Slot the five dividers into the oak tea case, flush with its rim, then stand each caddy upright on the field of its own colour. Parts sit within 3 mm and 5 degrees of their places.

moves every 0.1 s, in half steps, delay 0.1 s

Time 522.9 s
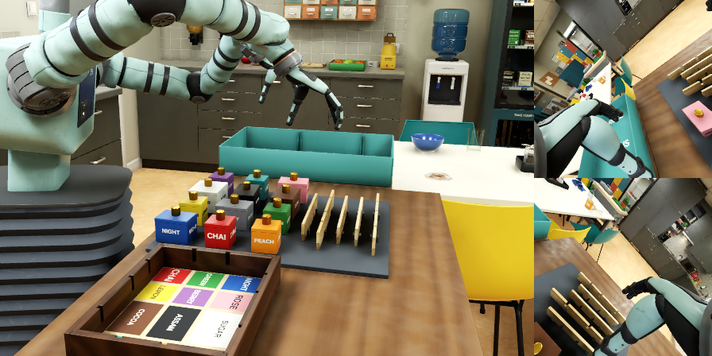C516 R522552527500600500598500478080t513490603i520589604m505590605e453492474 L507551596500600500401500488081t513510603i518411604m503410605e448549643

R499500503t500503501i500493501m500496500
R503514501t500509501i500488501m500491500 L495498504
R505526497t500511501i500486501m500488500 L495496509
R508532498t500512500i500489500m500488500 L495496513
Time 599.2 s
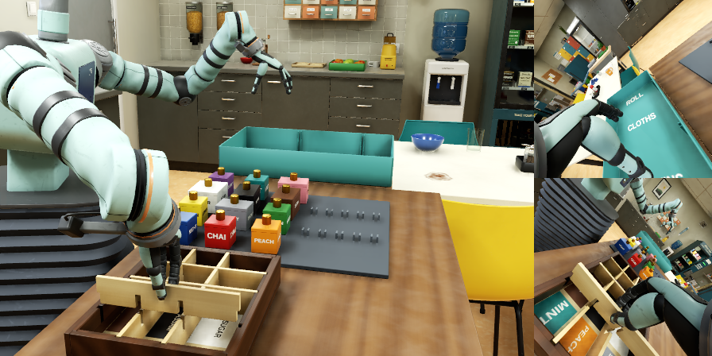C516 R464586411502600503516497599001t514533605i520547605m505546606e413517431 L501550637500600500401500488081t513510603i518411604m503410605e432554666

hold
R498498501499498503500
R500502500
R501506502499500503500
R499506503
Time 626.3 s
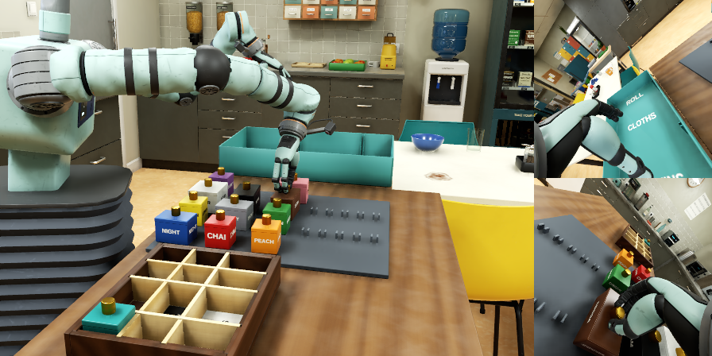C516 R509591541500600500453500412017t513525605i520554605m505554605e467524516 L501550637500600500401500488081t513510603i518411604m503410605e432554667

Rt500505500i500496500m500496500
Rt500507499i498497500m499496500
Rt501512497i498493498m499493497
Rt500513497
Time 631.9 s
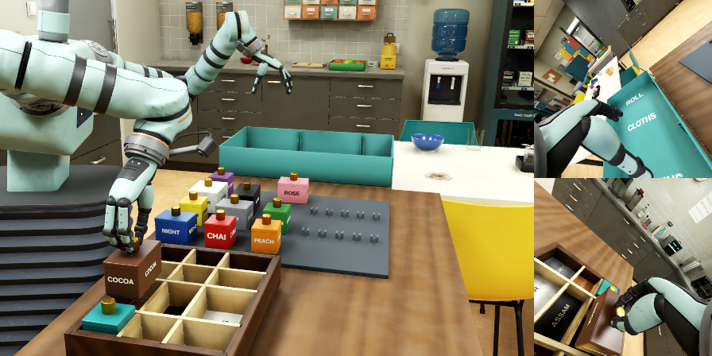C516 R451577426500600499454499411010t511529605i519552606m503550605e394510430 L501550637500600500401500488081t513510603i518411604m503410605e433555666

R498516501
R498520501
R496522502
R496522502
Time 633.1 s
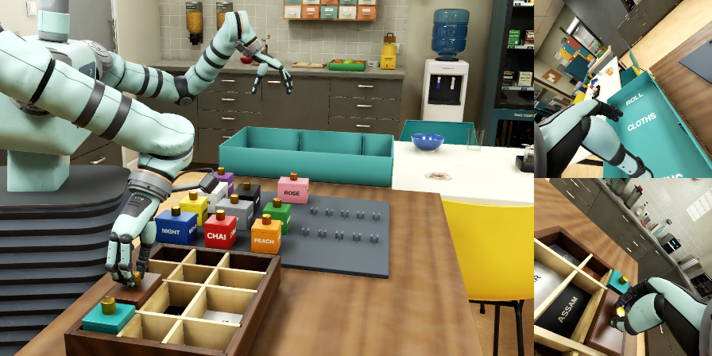C516 R451589426499600498453498412010t511529605i519552606m503550605e400510430 L501550637500600500401500488081t513510603i518411604m503410605e433555666

Rt501506498i500497499m500498499
Rt500501500i500499500m500499500
R499494503t500499500i500501500m500501500
R499490503t500498500i500502500m500502500
R497468504t500498500i499502500m500503500
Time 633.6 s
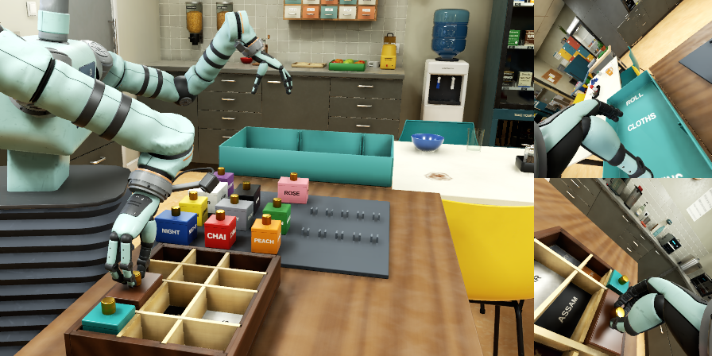C516 R451589426499600498453498412013t511527605i519554606m503551605e400510430 L501550637500600500401500488081t513510603i518411604m503410605e433555666

R498450510t500498500i499503500m500503500
R501456550t501491500i500507500m500508500
R506472592t501488499i501510499m501511500
R509484615i501507499m502508500
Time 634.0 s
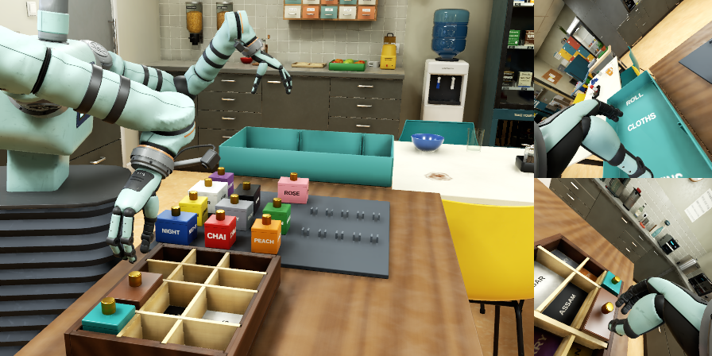C516 R452581434499600498453498412024t511522605i519559606m503557605e399509430 L501550637500600500401500488081t513510603i518411604m503410605e433555666

R510490621502500499500
R511494623t501498500m501502500e591488526
R507496625e605486540
R508494626503500501500
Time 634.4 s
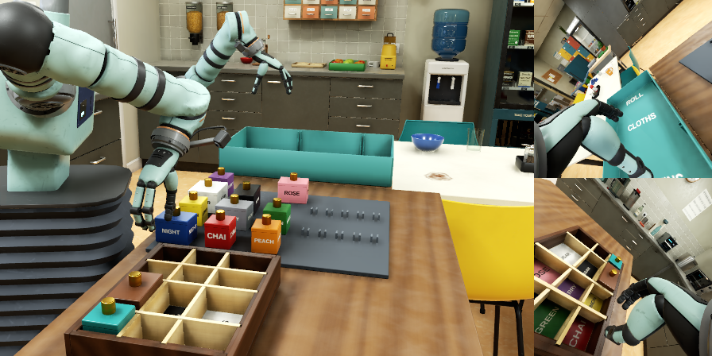C516 R454580460500600498453498412037t512514604i520564605m505564605e415508434 L501550637500600500401500488081t513510603i518411604m503410605e433555666

R508496626
R508498626
R507500625
R507502620504500498500
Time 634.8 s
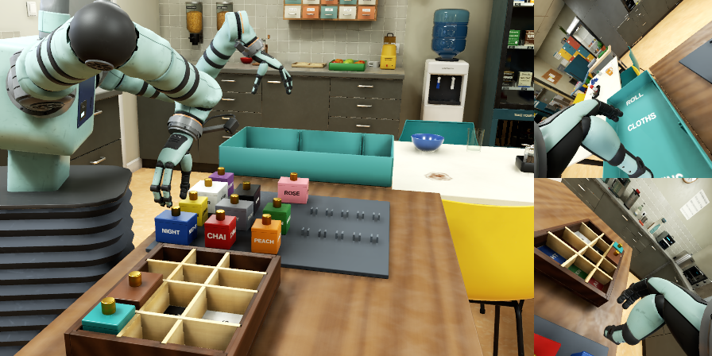C516 R456579488499600498453498412038t513514604i520564605m505564605e439507447 L501550637500600500401500488081t513510603i518411604m503410605e433555667

R508502616
R506502608
R504504599503500501500
R504506580
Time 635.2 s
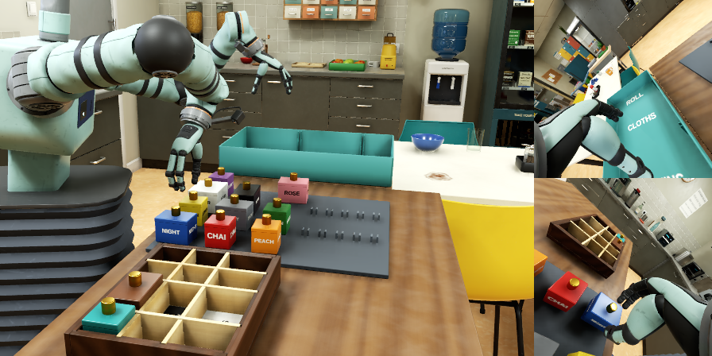C516 R458580512500600498454499411038t513514604i520564605m505564605e456511466 L501550637500600500401500488081t513510603i518411604m503410605e433554667

R503506558
R502506541
R500506529
R500506518
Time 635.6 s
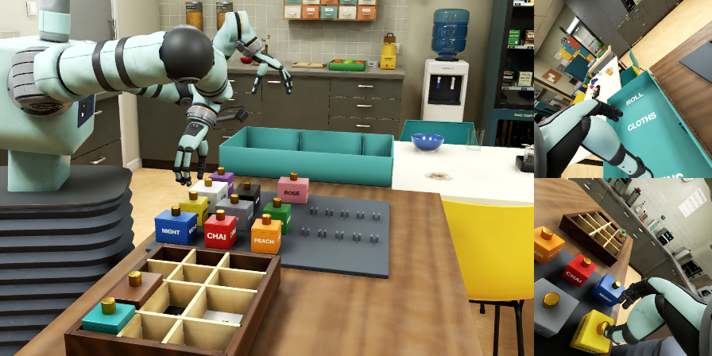C516 R459582524500600499454499411038t513514604i520564605m505564605e463515478 L501550637500600500401500488081t513510603i518411604m503410605e433554667

R498506510502500499500
R500504504
R498504501
hold
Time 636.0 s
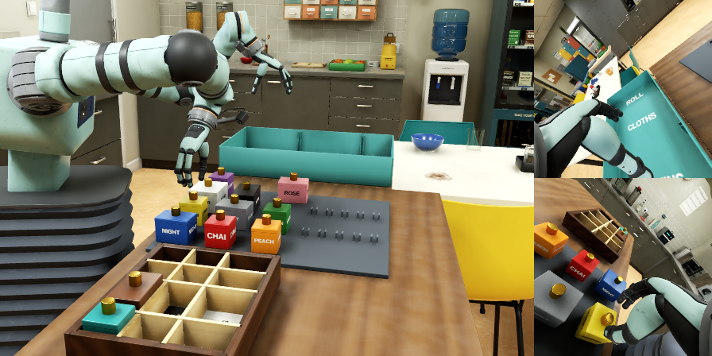C516 R460583527500600500453500411038t513514604i520564605m505564605e464517481 L501550637500600500401500488081t513510603i518411604m503410605e433555667

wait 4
R498498496
hold
hold
hold
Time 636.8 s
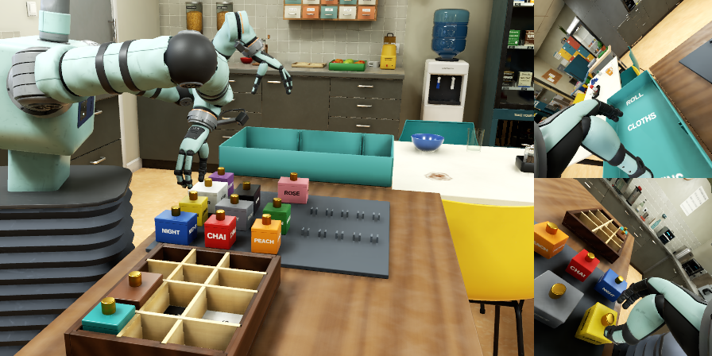C516 R459584526500600500454500411038t513514604i520564605m505564605e464517481 L501550637500600500401500488081t513510603i518411604m503410605e433555667

R497506499t500506500i500496500m500495500
R496516500
R496524502i500496500m500495500
R497526499t500504500i500496500m500495500
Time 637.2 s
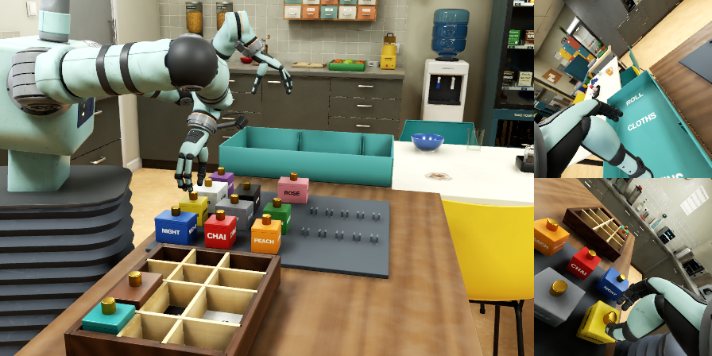C516 R459587526500600500454500411029t513519604i520561605m505560605e465519481 L501550637500600500401500488081t513510603i518411604m503410605e433555667

R497520499t500504500i500496500m500495500
R497514499t500504500i500496500m500495500
Rt500504500i500496500m500495500
Rt500504500i500496500m500495500
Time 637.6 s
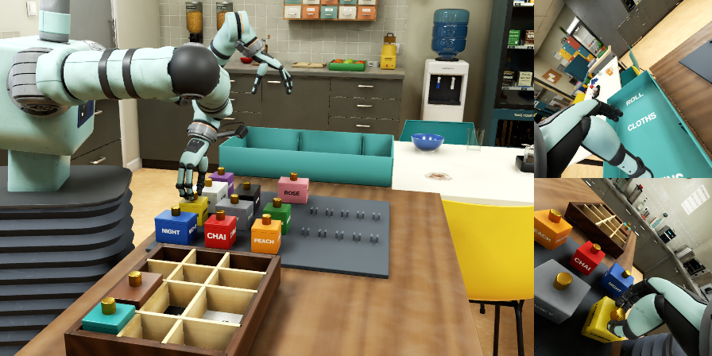C516 R459591526500600500453500412020t513523605i520556605m505555605e465522482 L501550637500600500401500488081t513510603i518411604m503410605e433555667

Rt500504500i500496500m500495500
Rt500504500i500496500m500497500
Rt499506500i498497500m499496500
Rt499511498i498493498m499493497
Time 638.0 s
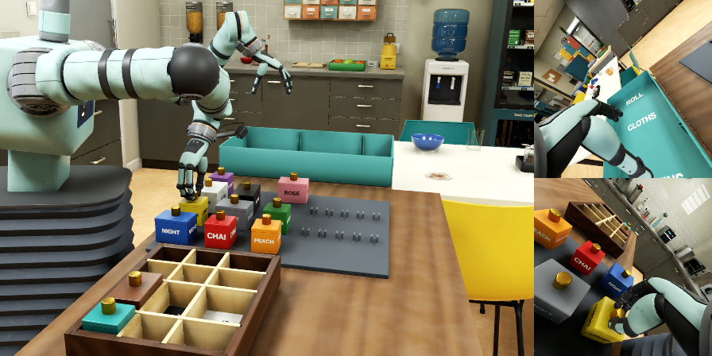C516 R459591526500600500454500411013t513526605i520552605m505551606e465522482 L501550637500600500401500488081t513510603i518411604m503410605e433555667

Rt498512497
Rt498513497i499493498
Rt498513496i499493497
Rt499513496
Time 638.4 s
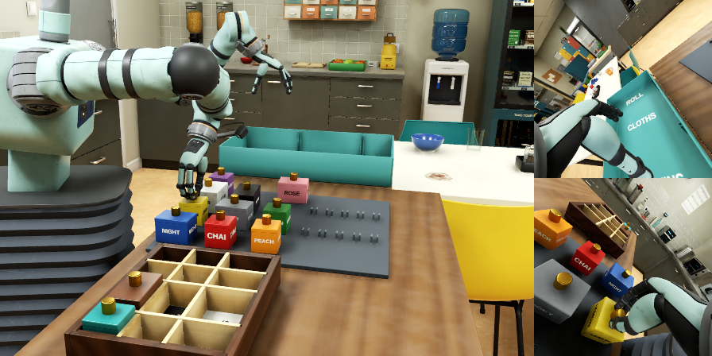C516 R459591526500600500453500411011t511527605i518550605m504551606e465522482 L501550637500600500401500488081t513510603i518411604m503410605e433555667

Rt501513496
hold
hold
hold
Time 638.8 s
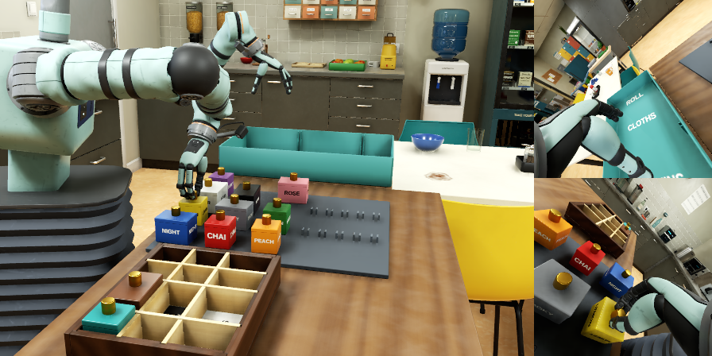C516 R459591526500600500453500411011t512527605i518550604m504551606e465522482 L501550637500600500401500488081t513510603i518411604m503410605e433555667

R498470496
R498438492
R496418473
R493410448500502500500
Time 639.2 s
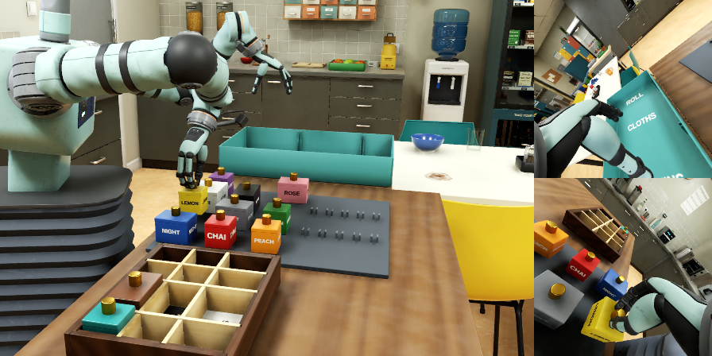C516 R459582525500600500454500411011t512527605i518550604m504551606e464517480 L501550637500600500401500488081t513510603i518411604m503410605e433554667

R495424418500504500500
R494448392
R492470378498504501500
R493486371498504501500
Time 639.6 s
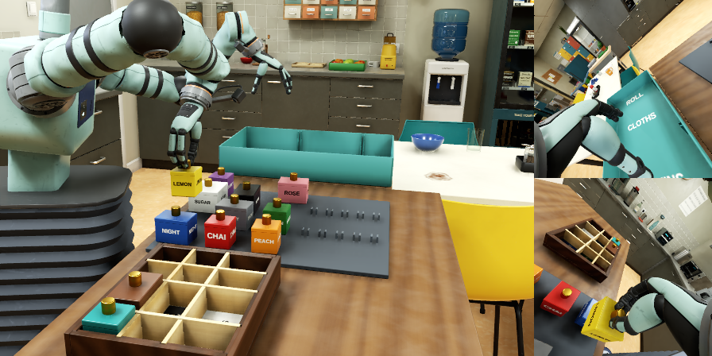C516 R458568506500600501452501412011t512527605i518550604m504551606e453504464 L501550637500600500401500488081t513510603i518411604m503410605e433555667

R492494369498504501500
R489498368497504499500
R490498370497504499500
R491500372496504502500
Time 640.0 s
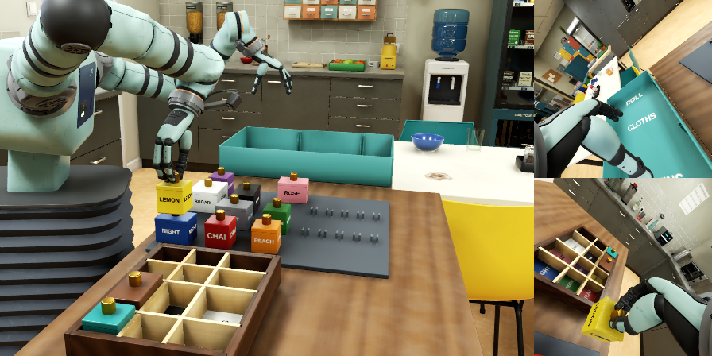C516 R457568477500600501449501414011t512527605i518550604m504551606e431501444 L501550637500600500401500488081t513510603i518411604m503410605e433555667

R493504382496504500500
R493510395497504499500
R494514417
R494516439
